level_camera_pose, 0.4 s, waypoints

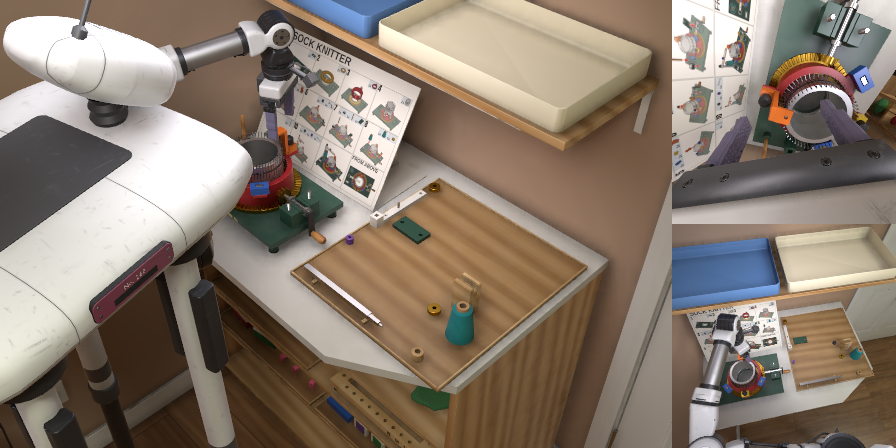R -143 980 1469, -2 100 0, -31 0 -95, 90. Base. Camera 1179, -1 66 75, 100 2 0
R464745617498600500469500405090 B500500500

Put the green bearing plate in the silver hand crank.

R491752594499600499505499400090
